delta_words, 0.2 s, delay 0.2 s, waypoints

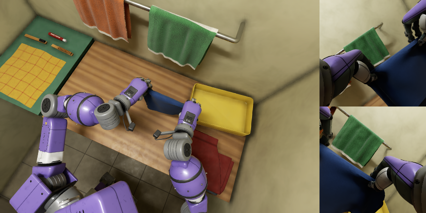R 151 659 234, 22 84 50, 35 -55 76, 4, tips 15 34 124, 22 52 126, 7 55 127, -13 48 122. L -17 657 305, 32 83 45, -49 55 -68, 3, tips 16 -37 124, 20 -56 126, 8 -55 126, -13 -50 122. Base. Camera 987, 5 94 33, 100 -5 0

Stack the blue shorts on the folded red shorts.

R right 59 up 2 near 22 tipnear 1 close 4t506539480i497475487m498485492r501499499 L right 59 up 3 near 23 tipleft 1 close 3t505463480i499524489m498513493r501501500 B500500500
